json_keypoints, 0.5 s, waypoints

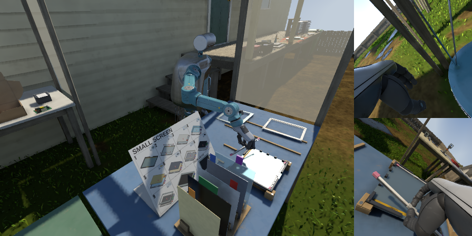R 497 -688 931, 2 5 -100, 79 -61 -1, 0, tips 19 35 106, 20 54 107, 7 45 63. L 90 255 504, 0 0 -100, -98 21 0, 40, tips 15 -19 125, 21 -75 125, 4 -75 126. Base. Camera 433 -1486 1552, -32 81 -50, 94 34 -4
{"right": {"points": [494.7, -693.8, 1051.1, 489.4, -681.9, 931.4, 505.1, -694.2, 931.2], "thumb": [18.6, 35.1, 106.1], "index": [19.5, 54.3, 107.3], "middle": [6.6, 44.5, 63.1]}, "left": {"points": [90.3, 255.4, 623.8, 60.8, 261.8, 503.8, 119.8, 248.9, 503.8], "thumb": [15.2, -19.1, 124.6], "index": [21.0, -74.5, 124.9], "middle": [4.2, -74.5, 125.5]}, "base": [0.0, 0.0, 0.000]}

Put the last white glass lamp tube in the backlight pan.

{"right": {"points": [498.0, -720.2, 1023.9, 491.4, -710.3, 904.1, 509.8, -718.7, 904.1], "thumb": [18.8, 40.2, 103.5], "index": [20.3, 48.9, 104.3], "middle": [6.6, 44.5, 63.0]}, "left": {"points": [90.4, 255.4, 623.7, 60.6, 261.9, 503.8, 120.0, 248.9, 503.7], "thumb": [15.4, -18.9, 123.8], "index": [21.0, -74.3, 124.8], "middle": [4.2, -75.0, 125.0]}, "base": [0.1, -0.1, 0.000]}
